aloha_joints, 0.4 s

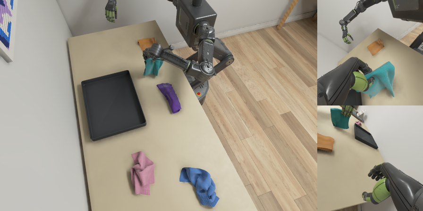R joints 102 63 -99 74 133 -64 -56, 547 -327 891, 8 16 -98, 50 85 17, 50, tips 15 14 124, 21 79 125, 4 79 125, -13 80 122, -27 82 109. L joints 87 65 -70 103 124 -80 -49, 410 226 914, 0 -6 -100, -1 100 -6, 1, tips 16 -42 122, 21 -58 125, 4 -58 125, -13 -53 121, -27 -55 109. Torso joints 259. Base. Camera 675 1098 1835, -18 -49 -85, -94 33 0
[1.524, 1.137, -1.228, 1.800, 2.158, -1.403, -0.855, 0.01, 0.016, -0.042, 0.122, 0.021, -0.058, 0.125, 0.004, -0.058, 0.125, -0.013, -0.053, 0.121, -0.027, -0.055, 0.109, 1.777, 1.091, -1.725, 1.294, 2.318, -1.112, -0.984, 0.52, 0.015, 0.014, 0.124, 0.021, 0.079, 0.125, 0.004, 0.079, 0.125, -0.013, 0.080, 0.122, -0.027, 0.082, 0.109, 0.259, 0.000, 0.000, 0.000]

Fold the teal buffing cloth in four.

[1.529, 1.083, -1.248, 1.840, 2.085, -1.377, -0.779, 0.00, 0.017, -0.056, 0.117, 0.020, -0.047, 0.121, 0.004, -0.053, 0.123, -0.013, -0.053, 0.121, -0.027, -0.055, 0.109, 1.776, 1.090, -1.725, 1.292, 2.319, -1.114, -0.985, 0.52, 0.015, 0.014, 0.124, 0.021, 0.078, 0.125, 0.004, 0.078, 0.125, -0.013, 0.080, 0.122, -0.027, 0.081, 0.109, 0.259, 0.000, 0.000, 0.000]
